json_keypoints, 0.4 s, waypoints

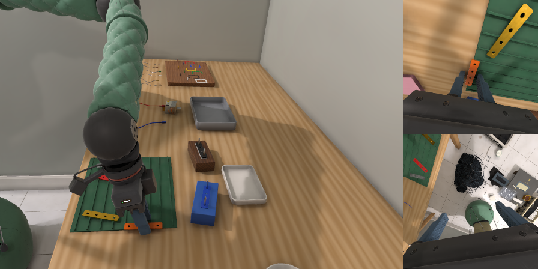R 641 17 269, 0 0 -100, 0 -100 0, 110. L 997 199 19, 17 19 -97, -74 67 0, 28. Camera 1376 -110 498, -55 68 -49, 74 66 8
{"right": {"points": [641.3, 17.6, 388.5, 641.0, 82.4, 268.4, 641.1, -47.6, 268.7]}, "left": {"points": [976.5, 176.2, 135.2, 979.0, 215.3, 19.3, 1014.7, 183.3, 19.2]}}

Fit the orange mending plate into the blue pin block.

{"right": {"points": [641.5, 17.7, 388.5, 641.1, 82.4, 268.3, 641.2, -47.6, 268.6]}, "left": {"points": [976.8, 176.7, 135.4, 989.8, 206.5, 19.5, 1004.7, 193.1, 19.5]}}
